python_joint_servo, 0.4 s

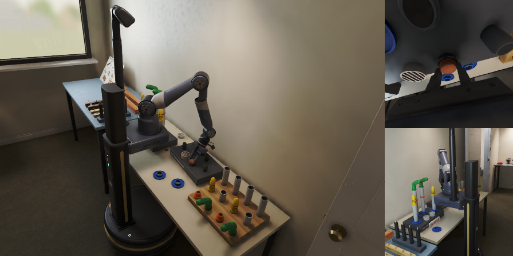R joints 44 62 98 -24 46 -18, 239 -261 95, -47 6 -88, -10 -99 -1, 38. Torso joints 585. Base. Camera -613 -1268 1085, 55 67 -49, 80 -60 8
arm.servo_j([0.764, 1.080, 1.712, -0.412, 0.801, -0.308])
arm.gripper.move(0.038)
torso.move(0.585)
base.move(0.000, 0.000, 0.000)

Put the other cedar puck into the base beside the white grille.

arm.servo_j([0.765, 1.106, 1.700, -0.418, 0.787, -0.300])
arm.gripper.move(0.029)
